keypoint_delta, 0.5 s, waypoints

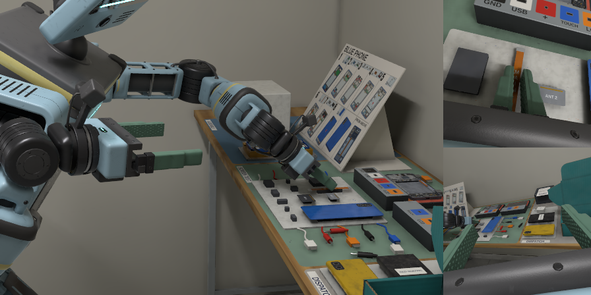R -64 288 997, 87 7 50, 49 8 -87, 110. L 257 558 1614, 75 64 15, 19 0 -98, 11. Base. Camera 585, 0 28 96, 100 -1 0

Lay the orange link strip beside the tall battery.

R500500500 L497481503502499503504499495 B500500500
